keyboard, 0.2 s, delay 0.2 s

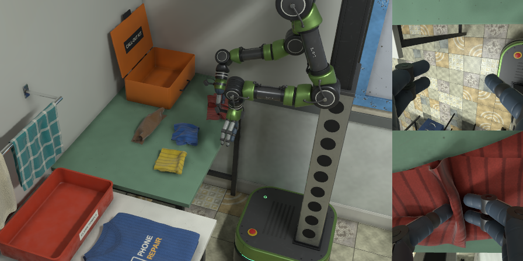R 127 1385 2033, 0 100 2, 23 -2 97, 12, tips 0 -14 142, 12 16 144, -12 15 144. L 146 1282 1625, -18 90 -39, 39 43 81, 69, tips 0 43 146, 12 -42 146, -12 -42 147. Base. Camera 1401, 1 60 80, 100 -1 0

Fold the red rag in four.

R> z18
